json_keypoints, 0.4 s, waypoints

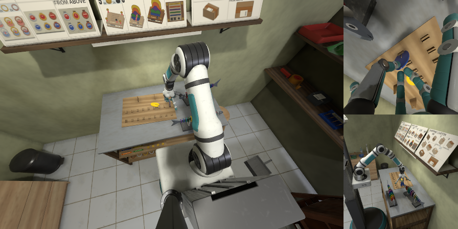R 619 39 103, 5 0 -100, 6 100 0, 14, tips 0 -15 147, 113 -36 129, 9 12 147, -9 12 147, -111 -36 131. Base. Head -14 59. Camera 9 171 897, 50 -12 -86, -24 -97 0
{"arm": {"points": [612.6, 39.6, 223.3, 617.5, 22.6, 103.4, 619.6, 56.0, 103.5], "thumb": [0.0, -14.9, 147.0], "index": [112.6, -36.4, 129.1], "middle": [9.0, 12.1, 146.7], "ring": [-8.5, 11.6, 146.6], "little": [-110.6, -35.7, 131.3]}, "base": [0.0, 0.0, 0.000], "head": [-0.243, 1.032]}

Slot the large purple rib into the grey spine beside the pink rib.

{"arm": {"points": [612.5, 38.7, 216.9, 617.6, 21.7, 97.1, 619.6, 55.1, 97.1], "thumb": [0.0, -15.1, 146.6], "index": [111.9, -36.0, 129.5], "middle": [9.2, 12.1, 146.8], "ring": [-8.7, 11.8, 146.8], "little": [-113.8, -36.7, 128.0]}, "base": [0.0, 0.2, 0.000]}
